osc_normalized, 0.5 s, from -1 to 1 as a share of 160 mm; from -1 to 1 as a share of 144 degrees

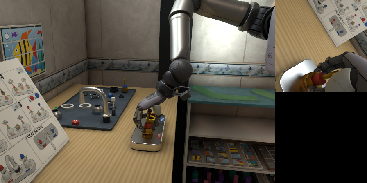R 500 -12 59, -1 1 -100, 100 -4 -1, 22, tips 12 22 104, 20 57 105, 5 57 105, -8 34 53. Base. Camera 623 706 396, -12 -95 -29, -99 12 1

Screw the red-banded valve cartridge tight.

[-0.006, 0.019, -0.002, -0.002, 0.000, -0.422, 0.84, 0.000, 0.000, 0.000, -0.004, -0.013, -0.001, -0.004, -0.006, 0.003, 0.000, 0.000, -0.021, 0.000, 0.000, 0.000]
